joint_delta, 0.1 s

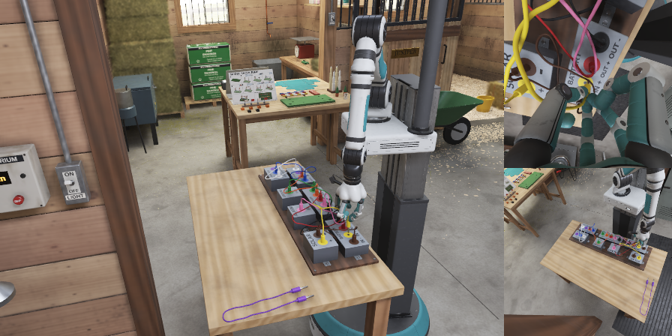R joints -63 37 132 0 12 -93, 224 325 117, 0 0 -100, -91 40 0, 2, tips 0 -13 147, 26 -8 109, 5 3 144, -6 5 145, -26 -8 108. Torso joints 882. Base. Camera 576 1509 891, 0 -91 -42, -100 2 -5

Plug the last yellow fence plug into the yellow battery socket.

R502498506499496499498t500500496i500500500m497500499r505494496l500500500 B500500500
